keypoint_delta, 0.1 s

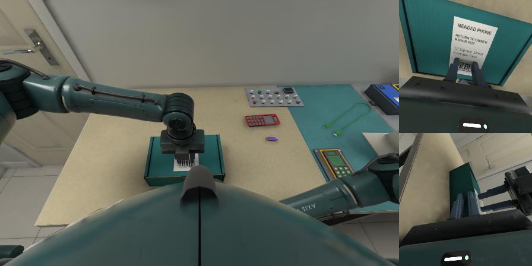R -32 484 185, -86 12 50, -1 -98 21, 12. L -43 454 253, 0 100 3, 100 0 2, 30. Base. Head 0 52. Camera 537, 0 79 62, 100 0 0

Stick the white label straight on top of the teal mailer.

R500500503501504501501495503 L499505476505500495496500494 B500500500 E500500
